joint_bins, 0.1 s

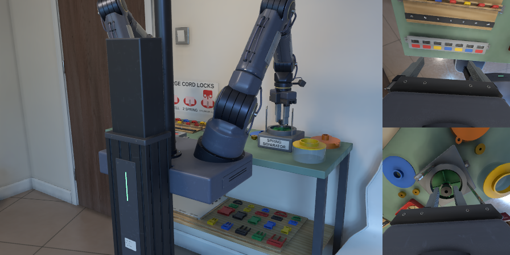R joints -16 29 -13 102 -17 52 45, 456 -194 106, 0 0 -100, -49 -87 0, 35. L joints 11 0 -16 105 -19 66 -20, 332 415 197, 0 0 -100, 0 -100 0, 110. Torso joints 477. Base. Camera -914 -741 442, 78 57 -24, 58 -81 -2

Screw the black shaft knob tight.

136 127 138 128 123 129 89 81 128 128 128 128 128 128 128 255 128 128 128 128
